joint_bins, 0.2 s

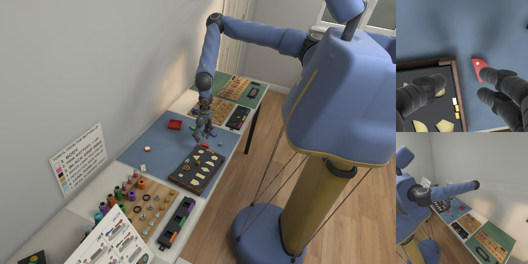R joints 92 30 -116 121 -66 -11 -57, 575 -89 913, -1 2 -100, -56 -83 -1, 43, tips 0 -33 177, 15 32 178, -15 32 178. Torso joints 840. Base. Camera 521 1071 1901, 5 -77 -63, -99 -13 7

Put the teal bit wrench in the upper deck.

132 140 119 131 133 125 71 72 128 128 128 128 128 128 128 128 128 128 128 128 128
